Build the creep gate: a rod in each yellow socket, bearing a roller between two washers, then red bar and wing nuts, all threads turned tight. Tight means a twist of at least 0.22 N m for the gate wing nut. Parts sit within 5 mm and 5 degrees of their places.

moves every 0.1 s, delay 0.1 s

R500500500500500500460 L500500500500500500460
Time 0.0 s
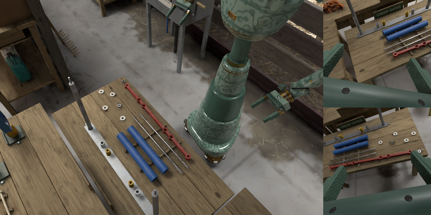C554 R517728581440555442436511576110e617672627 L613741418418547467484535592110e692651438

R499499496502497502460 L496501503499502499460
R497497491504493506464 L490502508496506498460
R493493482509486512500 L480505516492513495464
R489490472513479517500 L470507525487519493500
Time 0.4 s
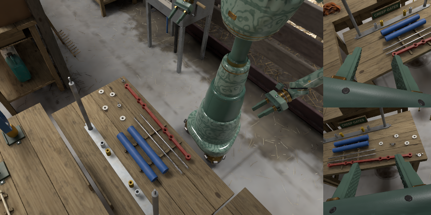C554 R516727579440554440431504572060e616673627 L610742420417547470490539592038e692652438

R488488466516474521500 L463508531484524492500
R489488465517473523500 L461508534482527492500
R491488467517473525500 L462506535482529493500
R492487468517474526500 L464503535482529495500
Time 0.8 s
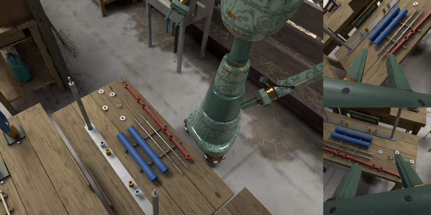C554 R511723565447551432415466540060e607676629 L595745433416552488525559577034e687659440

R494487470516474526500e476506502 L466501534482529497500
R495488472516474526500e475504502 L468500533481529498500
R496488474516475526500e474502504 L470499532481529499500
R496488476516476526500 L472497531481529500500
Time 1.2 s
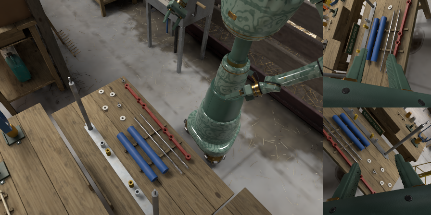C554 R509718553455550426428430497060e597678630 L581746447417555508553574542034e680665439

R497489477516476527500 L474496530481529501500
R498490479516475528500 L477494529482529502500
R499490481516476528500 L479494528482529503500
R499490483515476528500 L481494526482529504500
